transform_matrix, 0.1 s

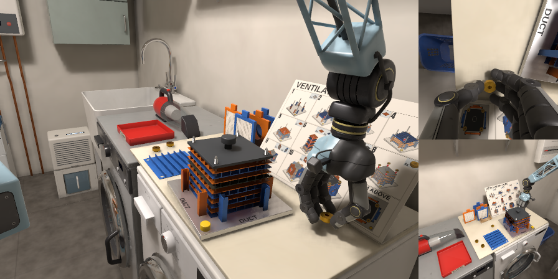R 630 -402 58, 0 1 -100, 29 96 1, 21, tips 0 -20 175, 30 13 176, 0 24 179, -30 14 176. Base. Camera 92 -519 402, 71 60 -36, 65 -76 3
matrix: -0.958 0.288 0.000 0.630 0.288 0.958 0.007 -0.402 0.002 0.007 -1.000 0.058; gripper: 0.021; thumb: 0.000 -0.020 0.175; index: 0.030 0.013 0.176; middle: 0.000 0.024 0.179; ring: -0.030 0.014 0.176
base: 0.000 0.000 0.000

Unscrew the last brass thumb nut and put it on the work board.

matrix: -0.958 0.286 0.005 0.629 0.286 0.958 0.001 -0.402 -0.005 0.003 -1.000 0.049; gripper: 0.006; thumb: 0.000 -0.012 0.172; index: 0.030 0.014 0.176; middle: 0.000 0.012 0.175; ring: -0.030 0.015 0.176
